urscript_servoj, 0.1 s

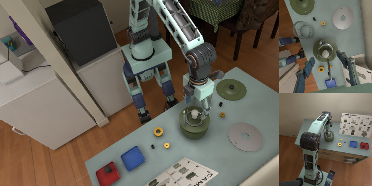R joints -5 26 2 93 -2 60 -92, 541 54 1056, 1 -1 -100, 99 17 1, 88. Torso joints 394. Base. Camera 878 -192 1706, -63 7 -77, 34 92 -20
servoj([-0.0815, 0.4533, 0.0380, 1.6276, -0.0298, 1.0507, -1.6070])
rq_move(92)
set_torso([0.394])
set_base([0.000, 0.000, 0.0000])

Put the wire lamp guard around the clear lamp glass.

servoj([-0.0882, 0.4107, 0.0444, 1.5997, -0.0301, 1.1229, -1.5954])
rq_move(55)
